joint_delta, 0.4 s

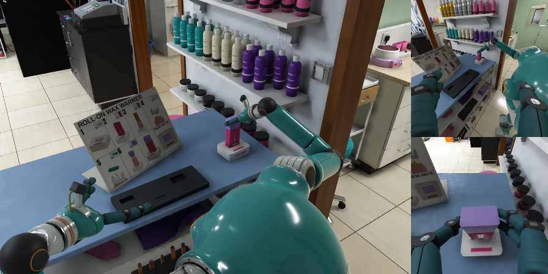R joints -3 64 45 118 55 -74 113, 439 -587 1022, 74 -24 -62, -30 -95 1, 54, tips 0 -35 145, 12 36 146, -12 36 146. L joints 29 73 43 136 -43 66 -103, 274 175 1243, 21 -94 -28, -98 -20 -6, 126, tips 0 75 145, 12 -74 147, -12 -74 147. Torso joints 449. Base. Camera -216 506 1752, 50 -68 -54, -81 -59 -1

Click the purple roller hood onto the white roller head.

R499488485496490512496485t500525493i500480496m500480496 L503503496499499497500500 B500500500
